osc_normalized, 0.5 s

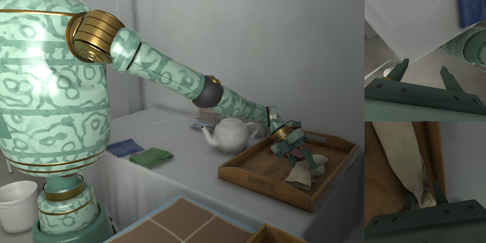R 550 -577 38, 0 -70 -71, 0 -71 70, 38. L 278 376 185, 1 0 -100, -71 -71 -1, 81. Base. Camera -332 -884 495, 68 66 -31, 69 -72 -5

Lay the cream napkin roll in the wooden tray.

[0.002, -0.011, 0.016, 0.000, 0.000, 0.000, 0.32, 0.000, 0.000, 0.000, 0.000, 0.000, 0.000, -0.48, 0.000, 0.000, 0.000]
